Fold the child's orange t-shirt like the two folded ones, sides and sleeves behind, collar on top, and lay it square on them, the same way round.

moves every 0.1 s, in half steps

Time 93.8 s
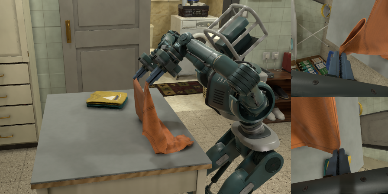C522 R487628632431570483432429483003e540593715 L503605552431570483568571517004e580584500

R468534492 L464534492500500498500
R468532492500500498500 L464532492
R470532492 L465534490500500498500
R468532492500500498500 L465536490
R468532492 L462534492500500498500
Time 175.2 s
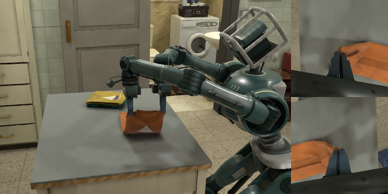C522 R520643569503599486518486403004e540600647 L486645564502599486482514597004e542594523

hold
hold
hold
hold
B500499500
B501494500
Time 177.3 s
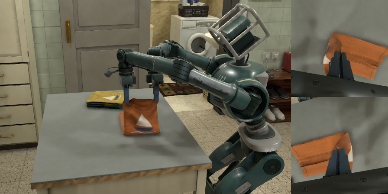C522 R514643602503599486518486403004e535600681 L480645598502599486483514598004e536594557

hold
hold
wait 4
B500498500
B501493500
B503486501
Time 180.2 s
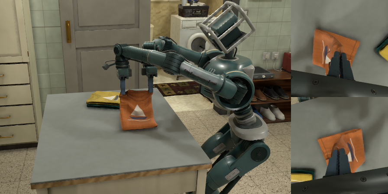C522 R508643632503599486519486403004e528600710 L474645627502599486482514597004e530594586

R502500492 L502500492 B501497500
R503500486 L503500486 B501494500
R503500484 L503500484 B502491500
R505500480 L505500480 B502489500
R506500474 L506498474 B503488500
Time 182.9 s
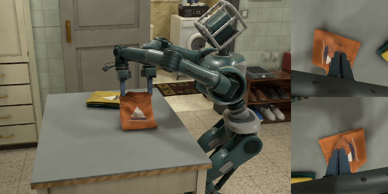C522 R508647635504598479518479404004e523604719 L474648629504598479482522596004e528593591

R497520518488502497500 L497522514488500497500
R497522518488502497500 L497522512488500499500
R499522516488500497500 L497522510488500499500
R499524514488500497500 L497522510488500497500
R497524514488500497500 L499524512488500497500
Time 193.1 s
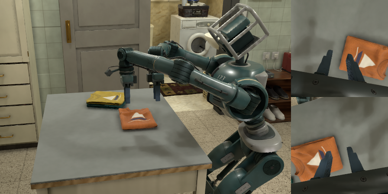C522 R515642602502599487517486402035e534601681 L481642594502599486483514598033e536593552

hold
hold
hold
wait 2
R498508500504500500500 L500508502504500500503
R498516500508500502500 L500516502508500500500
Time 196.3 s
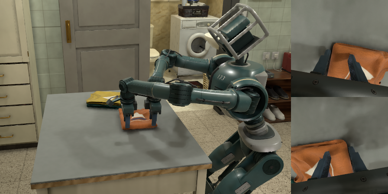C522 R511674607496598520518521404042e531610668 L479674600496598520482479596042e534610535

R500514502 L500516500498500498500
R500514500498500500500 L500514500
R500512500 L500512500498500500500
R498510500 L500510502
R500508500 L500508502
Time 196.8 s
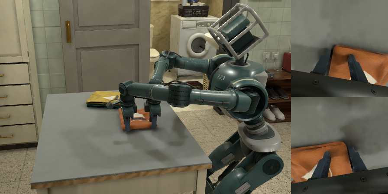C522 R510677607497598519518519404042e531612669 L479678600496598519482481596042e533612536

R500508500 L500508500
R500506500 L500506500
R500506500 L500504500
L500504500
hold
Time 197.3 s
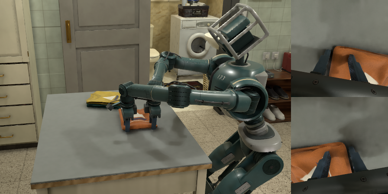C522 R510679607496598519518520404042e531613668 L479679600496598519482481596042e533613536

R500502500
hold
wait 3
R500500500498500500500 L500502500498500500500
R500502500496500500500 L500502500496500500500
R500502500494500500500 L500502500494500498500
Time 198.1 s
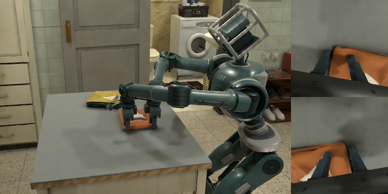C522 R510679607496598518518518403042e531613669 L479679600496598518482482597042e533612537

R500504500494500498500 L500504500494500498500
R500504500494500498500 L500504500494500500500
R500504500494500500500 L500504500494500500500
hold
hold
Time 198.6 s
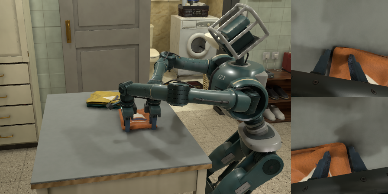C522 R510679607497599513518513403042e531614672 L479679600497599513482487597041e532612539

hold
R500502504506500500496 L500504502506500500496
R498502506512500501491 L500502504512500503492
R498502504512500501500 L500502504510500503500
R500502504508500500493 L500504504506500500492
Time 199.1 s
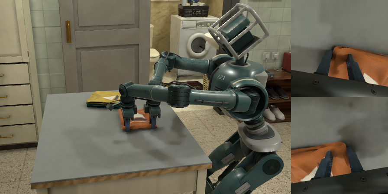C522 R510679608497598519518520404034e531613669 L479679601496598519482481596034e533613537

R500502506506500502500 L498502506506500500500
R498502506506500502495 L498502504506500500497
R498502506506500500500 L500504504508500500500
R500502506508500500494 L500504504508500500493
R500502506510500503500 L500502506510500503500
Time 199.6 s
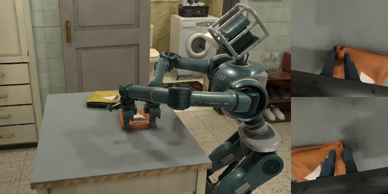C522 R510679609495597525518525405019e531613667 L479679602495597525482475595019e533614535

R500504506512500503494 L500502506512500503494
R498504506514500503500 L498502506514500503500
R500502506516500503492 L498502506514500501493
R500502506516500503492 L500502506516500503493
R498504506516500503495 L500506506516500503495
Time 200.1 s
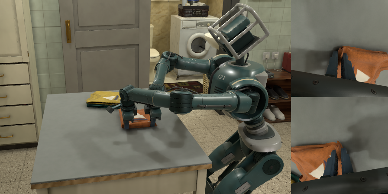C522 R510679610493593536517537408010e532612662 L479679604493593536483463591009e534617530

R498504506518500503495 L498506504518500503500
R498504506518500503500 L498504504518500503500
R498506504512500501500 L498506502512500503500
hold
R498506504502500500500
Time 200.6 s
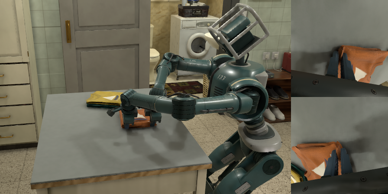C522 R510678611491588546516547413008e533612656 L479679604491588547484453587007e536620526

hold
hold
R500500504502500500500 L498500502502500500500
R500496504506500500500 L498494502504500500500e504494494
R498492504506500500500 L498490502506500500500
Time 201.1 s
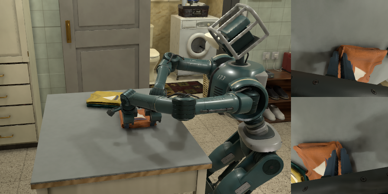C522 R510678611491587548516549414008e533612655 L478678604491587548484451586007e536620525

R498488504506500500500 L498486502506500502500
R500484506506500500500 L498484504506500502500
R500482504508500500500 L500482504506500502500
R500480504508500502500 L500480504508500500500
R500480506510500503500 L498478504510500501500
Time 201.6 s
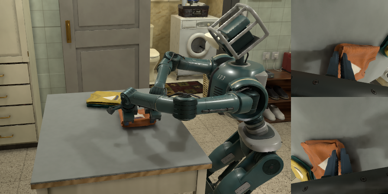C522 R509674612490584553515554417008e534610654 L478674605490584553485447583007e537619524

R500478506510500503500 L498478506510500503500
R498476508510500501500e509482489 L497476510510500503500
R497474510510500501500e511476491 L497474512510500503500
R497472512510500503500e511474491 L497470512510500503500
R497470514510500503500e512470493 L497470514510500503500
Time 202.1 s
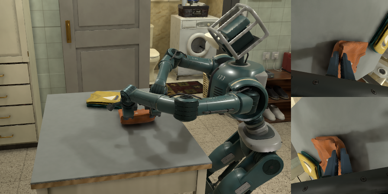C522 R509667615489579560514561422007e536605651 L478668608489579560486439578007e538619522

R497468514510500501500e512472497 L497468514510500503500
R497466514510500501500e510476497 L497466516510500501500
R497468514510500503500e510476497 L497468514510500501500
R499480510e508482496 L497480510
hold
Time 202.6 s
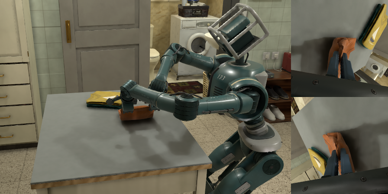C522 R508660618487574566513567427007e539598650 L477660611488574566486433573007e538618522

hold
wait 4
R500498500 L500498500
R500492500e500492500 L500492500e500490498
R500482500e500482500 L500482500e500480498
R500472500e500470500 L502470500e500468498
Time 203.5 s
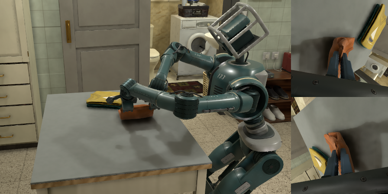C522 R508658618487574566513567427007e539596650 L477658611488574566486433573007e538616523

R500462500e500462498 L500462500e500460498
R500452500e502454500 L500452500e500454500
R500446500e502452500 L500446500e500454500
R500448500e502452500 L500448500e500454500
R500454500e500456500 L500454500e500454500
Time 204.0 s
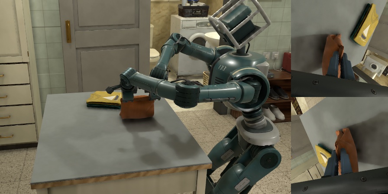C522 R508645618487574566513567427007e539584650 L477645611488574566486433573007e538605523

R500458500e500458500 L500458500e500456500
R500458500e500458500 L500456500e500458500
R500456500e500456500 L500454500e500458500
R500454500e500456500 L500456500e500456500
R502458500e500458500 L500460500e500458498
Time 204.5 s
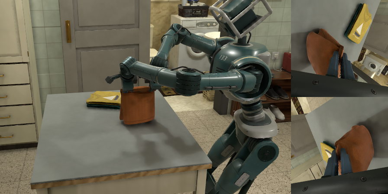C522 R508634618487574566513567427007e539573650 L477634611488575566486433573007e538593523

R500460500e500458500 L500460500e500458500
R500458500e500456498 L500456500e500458500
R500454500e500454500 L500454500e500456500
R500454500e500454500 L500454500e500454500
R500456500e500454500 L500456500e500454500
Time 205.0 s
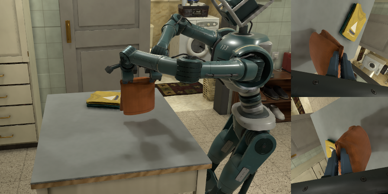C522 R508622618487574566513567427007e539561650 L477622611488575566486433573007e538582523

R500454500e500454500 L500454500e500454500
R502454500e500454500 L500454500e500454500
R500458500e500456500 L500458500e500456500
R500466500e498460498 L500466500e500460498
R500476500e498472498 L500476500e500472498
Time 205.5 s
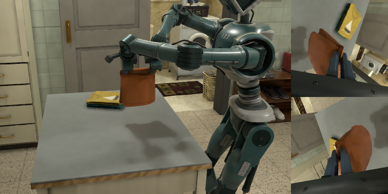C522 R508611618488574566513567427007e539550650 L477611611488574566486433573007e538570522

Re500486500
hold
R500498500
hold
hold
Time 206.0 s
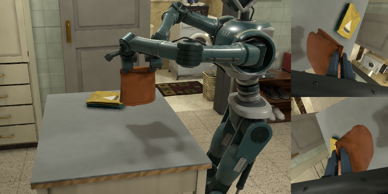C522 R508610618487574566513567427007e539548650 L477610611488575566486433573007e538568522

hold
hold
hold
hold
hold
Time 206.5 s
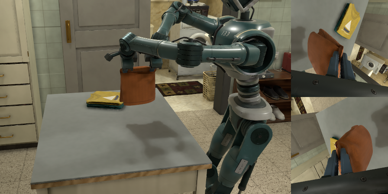C522 R508610618487574566513567427007e539548650 L477610611488575566486433573007e538568522

hold
hold
hold
hold
hold
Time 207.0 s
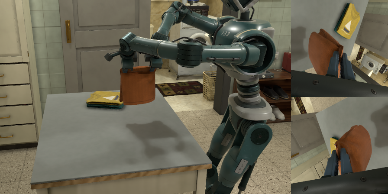C522 R508610618487574566513567427007e539548650 L477610611488575566486433573007e538568522

hold
hold
hold
hold
hold
